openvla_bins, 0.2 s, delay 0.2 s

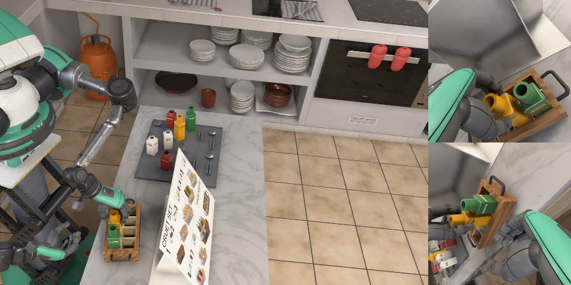R -454 280 1286, 30 -55 78, 56 76 33, 30, tips 15 24 125, 21 70 125, 4 69 125, -12 70 122, -28 72 109. L -331 256 1347, -9 76 64, -99 0 -13, 32, tips 14 -23 124, 23 -70 125, 6 -70 125, -10 -43 56, -22 -41 51. Base. Camera 1232, 9 -75 -66

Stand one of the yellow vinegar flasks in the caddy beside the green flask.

128 128 128 128 128 128 80 128 128 128 128 128 128 128 128 128 128 128 128 128 128 128 128 131 130 128 128 128 47 128 128 128 128 128 128 128 128 128 128 128 128 128 128 128 128 128 128
